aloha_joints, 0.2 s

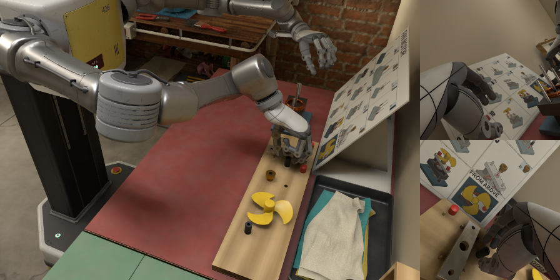R joints 87 40 -92 106 50 -74 93, 694 -42 53, 0 -8 -100, 100 0 0, 24, tips 15 31 134, 25 71 135, 7 71 135, -11 43 71. L joints 26 68 -18 102 124 -27 -44, 690 325 119, 45 -58 -69, -54 43 -72, 39, tips 14 -23 134, 25 -79 136, 7 -79 135, -11 -80 132. Torso joints 564. Base. Camera 785 -778 677, -30 72 -63, 92 39 1
[0.447, 1.189, -0.312, 1.773, 2.173, -0.478, -0.760, 0.38, 0.014, -0.023, 0.134, 0.025, -0.079, 0.136, 0.007, -0.079, 0.135, -0.011, -0.080, 0.132, 1.521, 0.701, -1.600, 1.842, 0.869, -1.291, 1.617, 0.23, 0.015, 0.031, 0.134, 0.025, 0.071, 0.135, 0.007, 0.071, 0.135, -0.011, 0.043, 0.071, 0.564, 0.000, 0.000, 0.000]

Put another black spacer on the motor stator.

[0.446, 1.189, -0.311, 1.773, 2.173, -0.478, -0.760, 0.38, 0.014, -0.023, 0.134, 0.025, -0.079, 0.136, 0.007, -0.079, 0.135, -0.011, -0.080, 0.132, 1.511, 0.698, -1.604, 1.837, 0.856, -1.286, 1.621, 0.23, 0.015, 0.030, 0.135, 0.025, 0.071, 0.135, 0.007, 0.071, 0.135, -0.011, 0.043, 0.072, 0.564, 0.000, 0.000, 0.000]
